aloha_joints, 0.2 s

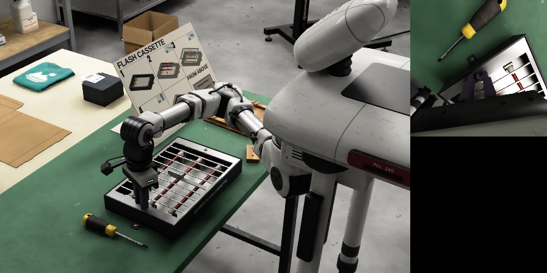R joints 33 93 -76 123 -80 99 -159, 586 191 65, 1 0 -100, 94 -34 0, 18. Torso joints 574. Base. Camera -221 1034 1020, 49 -68 -54, -81 -58 0
[0.569, 1.625, -1.334, 2.148, -1.400, 1.736, -2.770, 0.17, 0.574, 0.000, 0.000, 0.000]

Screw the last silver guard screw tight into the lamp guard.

[0.569, 1.625, -1.334, 2.148, -1.400, 1.736, -2.770, 0.02, 0.574, 0.000, 0.000, 0.000]
